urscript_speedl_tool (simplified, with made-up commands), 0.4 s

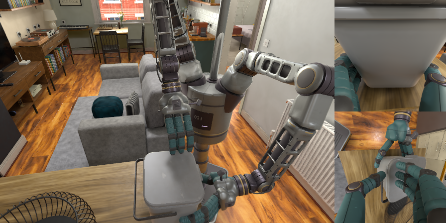R 55 580 604, 14 87 -48, 13 -49 -86, 33, tips 0 -31 231, 37 31 234, 0 30 234, -37 31 234. L 67 755 473, -98 19 -10, -10 0 100, 202, tips 0 124 229, 37 -115 233, 0 -112 234, -37 -110 235. Camera 827, 0 55 83, 100 0 0

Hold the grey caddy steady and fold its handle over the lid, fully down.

right: speedl(in_tool([-0.019, -0.014, -0.049, 0.03, 0.22, 0.49]), a=5)
right: rq_move(217)
right: set_thumb([0.000, -0.006, 0.003])
right: set_index([0.000, 0.004, 0.001])
right: set_middle([0.000, 0.003, 0.001])
right: set_ring([0.000, 0.000, 0.000])
left: speedl(in_tool([0.001, 0.001, 0.000, 0.00, 0.00, 0.00]), a=5)
left: rq_move(11)
left: set_thumb([0.000, 0.000, 0.000])
left: set_index([0.000, 0.000, 0.000])
left: set_middle([0.000, 0.000, 0.000])
left: set_ring([0.000, 0.000, 0.000])
